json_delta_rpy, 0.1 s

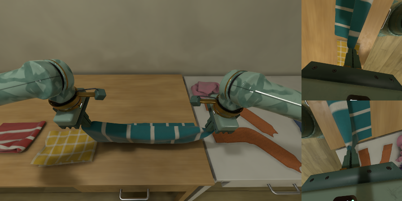R 402 -209 1009, 15 0 -99, 99 -1 15, 3. L 400 219 1036, 14 0 -99, -99 0 -14, 1. Base. Head 0 45. Camera 136 0 1409, 71 0 -71, 0 -100 0

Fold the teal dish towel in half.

{"right": {"position": {"x": -11.4, "y": 0.0, "z": -8.7}, "rotation": {"roll": 0.0, "pitch": 0.9, "yaw": 0.0}, "grip": 0.03}, "left": {"position": {"x": -11.8, "y": 0.0, "z": -8.6}, "rotation": {"roll": 0.0, "pitch": 0.9, "yaw": 0.0}, "grip": 0.02}}
